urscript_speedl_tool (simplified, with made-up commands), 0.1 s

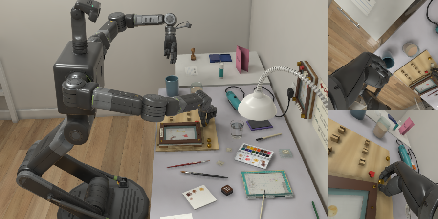R 141 1094 1620, 0 100 0, 36 0 93, 12, tips 15 33 124, 24 61 125, 6 61 125, -10 40 60, -21 40 54. L -5 916 1999, -11 47 -88, -6 -88 -47, 23, tips 15 -27 124, 24 -66 125, 6 -66 125, -10 -40 66, -21 -39 59. Base. Camera 1117, -3 53 85, 100 5 0

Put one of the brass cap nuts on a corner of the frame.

right: speedl(in_tool([0.019, -0.011, -0.139, 0.00, 0.00, -0.56]), a=5)
right: rq_move(255)
right: set_thumb([0.000, 0.000, 0.000])
right: set_index([0.000, 0.000, 0.000])
right: set_middle([0.000, 0.000, 0.000])
right: set_ring([0.000, 0.000, 0.000])
right: set_little([0.000, 0.000, 0.000])
left: speedl(in_tool([0.004, -0.002, 0.000, 0.00, 0.00, 0.00]), a=5)
left: rq_move(193)
left: set_thumb([0.000, 0.000, 0.000])
left: set_index([0.000, 0.000, 0.000])
left: set_middle([0.000, 0.000, 0.000])
left: set_ring([0.000, 0.000, 0.000])
left: set_little([0.000, 0.000, 0.000])
set_base([0.000, 0.000, 0.00])
